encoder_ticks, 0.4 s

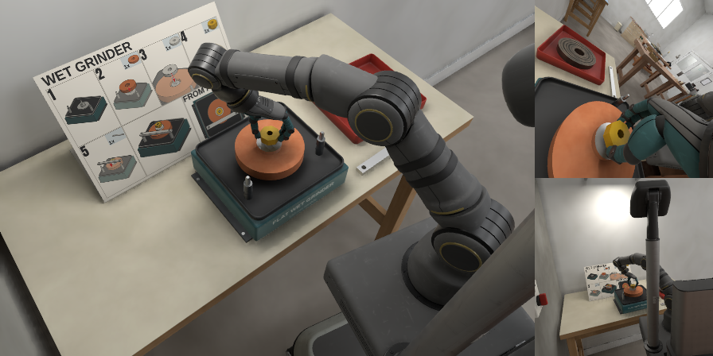R joints -30 42 7 65 -21 107 153, 442 185 153, -1 0 -100, -44 -90 1, 34, tips 12 14 104, 21 61 105, 5 61 105. Torso joints 503. Base. Camera -126 464 881, 52 -25 -81, -42 -91 2
1707,2526,2129,2782,1805,3270,3786,34,12,14,104,21,61,105,5,61,105,503,0,0,2048

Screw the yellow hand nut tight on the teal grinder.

1712,2553,2117,2735,1849,3304,3849,40,12,12,105,21,64,106,5,65,106,503,0,0,2048
